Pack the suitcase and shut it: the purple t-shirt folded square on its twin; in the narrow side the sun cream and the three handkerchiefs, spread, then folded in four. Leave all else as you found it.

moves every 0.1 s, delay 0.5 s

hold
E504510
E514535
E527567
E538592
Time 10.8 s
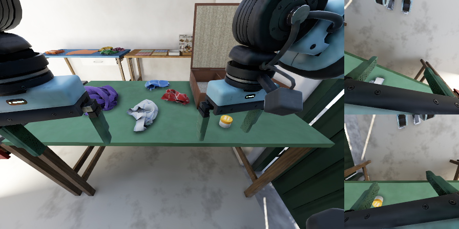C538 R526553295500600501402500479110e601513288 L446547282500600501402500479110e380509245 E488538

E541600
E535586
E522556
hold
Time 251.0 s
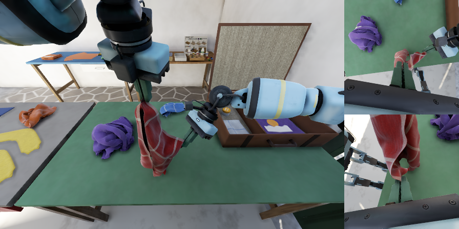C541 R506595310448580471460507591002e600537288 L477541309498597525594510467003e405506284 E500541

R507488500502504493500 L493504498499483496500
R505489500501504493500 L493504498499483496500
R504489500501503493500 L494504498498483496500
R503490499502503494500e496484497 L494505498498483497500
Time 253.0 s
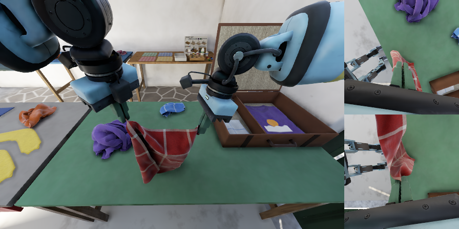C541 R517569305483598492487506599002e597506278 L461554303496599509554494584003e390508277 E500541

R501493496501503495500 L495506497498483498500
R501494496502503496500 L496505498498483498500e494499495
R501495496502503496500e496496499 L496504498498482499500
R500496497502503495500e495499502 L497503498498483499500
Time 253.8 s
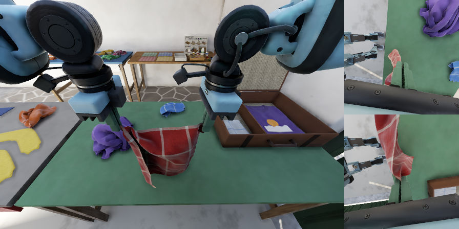C541 R518562301496600498496502600002e592497274 L456560300499600502506498600003e385509274 E500541

hold
hold
hold
hold
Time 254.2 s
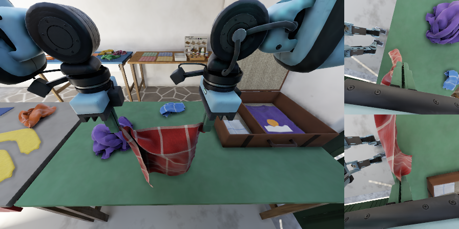C541 R518560300500600500499500600002e591497275 L455560300500600499490500600003e384509273 E500541

hold
hold
hold
hold
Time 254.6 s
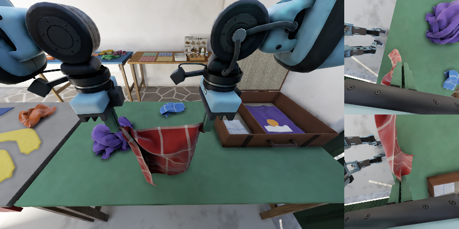C541 R518560300500600500499500600002e591497275 L455560300500600500490500600003e384509273 E500541

hold
hold
hold
hold
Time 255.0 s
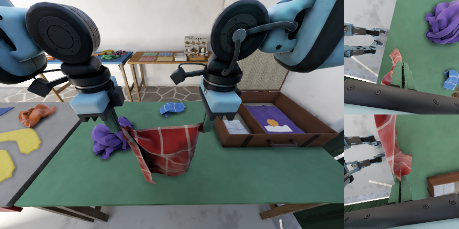C541 R518560300500600500499500600002e591497275 L455560300500600500490500600003e384509273 E500541

hold
hold
hold
hold
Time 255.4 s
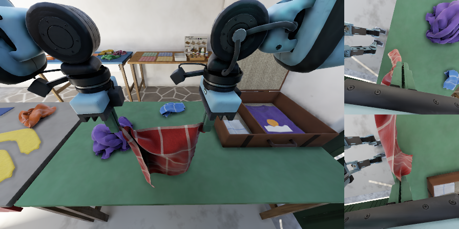C541 R518560300500600500499500600002e591497275 L455560300500600500491500600003e384509273 E500541

hold
hold
hold
hold
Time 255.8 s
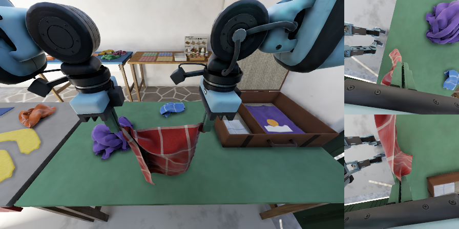C541 R518560300500600500499500600002e591497275 L455560300500600500491500600003e384509273 E500541

hold
R500500497500501497500 L500500497501507500500
R501500495500501494500 L499500494501514500500
R501500492500500493500 L498500492500516500500
R501500490500500494500e493499503 L498500491499516500500
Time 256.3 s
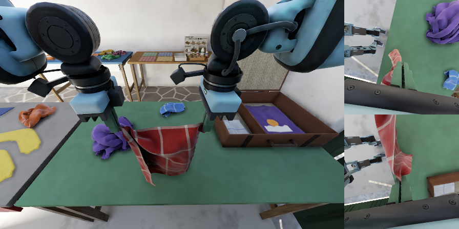C541 R518560300500600500499500600002e591497275 L455560300500600500491500600003e384509273 E500541

R502500489500500494500e494501504 L498500489499517500500
R502500488500500493500e493500504 L498500488500516500500
R501500487500500493500 L498500487500516500500
R501500487500500493500 L498500487500516499500
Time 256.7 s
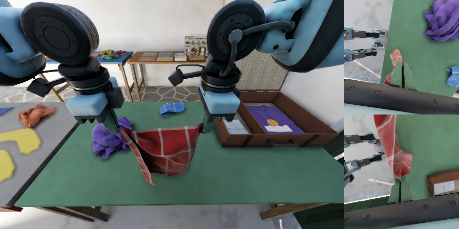C541 R518560300503600500499500600002e589496275 L455560299500600500498500600003e383509273 E500541

R502500488500500493500 L497500488500516500500
R502500488500500493500e492499502 L498500489500516500500e496501496
R501500489500500494500e492503505 L499500489499517500500e496500497
R501500490500500494500e491502505 L499500490499516500500
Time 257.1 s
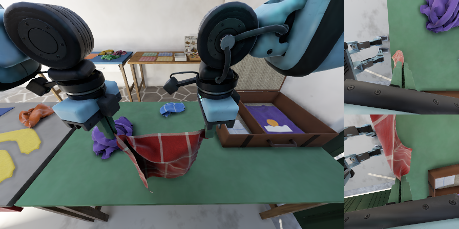C541 R519561295513599500499500600002e586495276 L454561295500600500523500597003e381511272 E500541

R501499493500500494500 L498499492500516500500
R501501494499500494500 L498500494500515500500
R500500497500500496500 L499500497500509500500
L500500499500503500500
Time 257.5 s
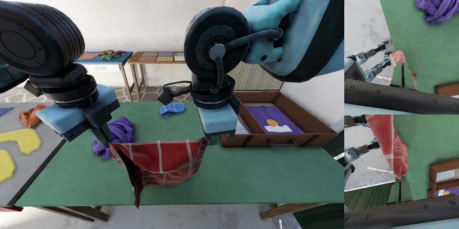C541 R520560289524597501499500600002e582493276 L453560289500600500548500588003e379512271 E500541

L501500500
hold
hold
hold
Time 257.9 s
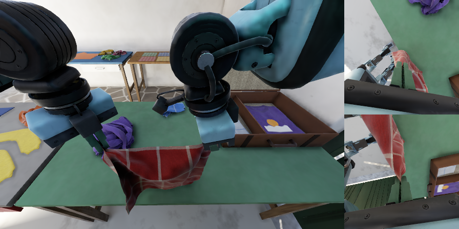C541 R520560286533594500499500600002e577493278 L452560285500600500568500573003e378513270 E500541

hold
B493503500
B483508500
B478511500
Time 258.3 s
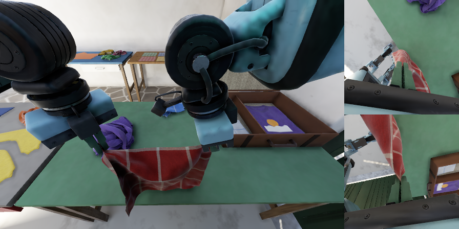C541 R520560286534594501499500600002e577493278 L452560285500600500570500571003e378513270 E500541

B482509500
hold
hold
R504503506
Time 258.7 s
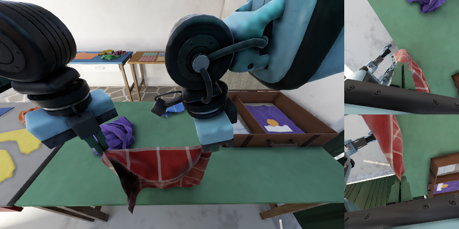C541 R520560286534594501499500600002e576493277 L452561285500600500570500572003e377513269 E500541

hold
hold
hold
hold
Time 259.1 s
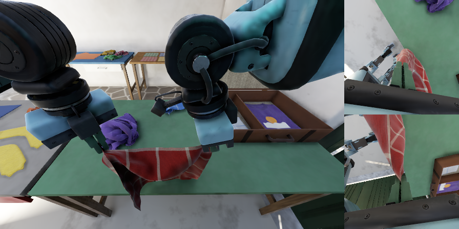C541 R520560286534594501499499600002e578493279 L453560285500600501570499571003e379514272 E500541

hold
R501502493 L500502493500500505500
R502504483 L499504483500500510500
R504506478 L500506478500500511500
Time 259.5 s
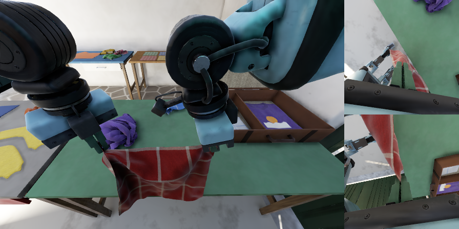C541 R520560286534594501499500600002e577493278 L452560285500600500570500572003e378513270 E500541

R504509478 L500509478500500511500
R502512482499501500500 L500512482500501512500
R501514487 L499515487499501511500
R501518493498501500500 L500518494498500508500e516498511
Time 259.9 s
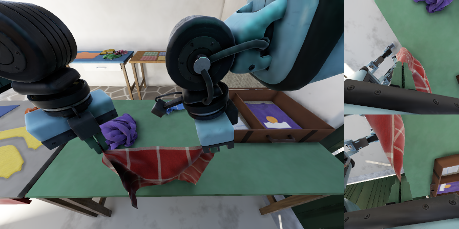C542 R520561284534594500499500600002e577493277 L452561284497600500570502572003e379512270 E500541

R500522498498500500500 L500522498497499504500e510505510
R500527501497500500500 L500527501497500503500e508511512
R500532502497501500500e493514512 L500532501497500503500e509515514
R500535502497501500500e492515513 L500535501498500502500e509517514
